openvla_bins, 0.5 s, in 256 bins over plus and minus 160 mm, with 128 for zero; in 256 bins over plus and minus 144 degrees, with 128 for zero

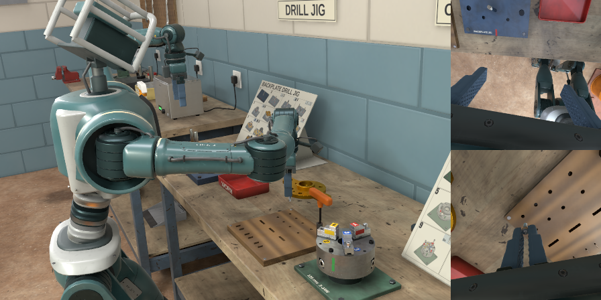R 177 115 1359, 8 95 31, -12 32 -94, 9. L -149 -166 1583, 7 95 30, 25 28 -93, 110. Base. Camera 628, -7 -95 -31

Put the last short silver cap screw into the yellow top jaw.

132 85 33 129 136 131 0 128 128 128 128 128 128 255 128 128 128
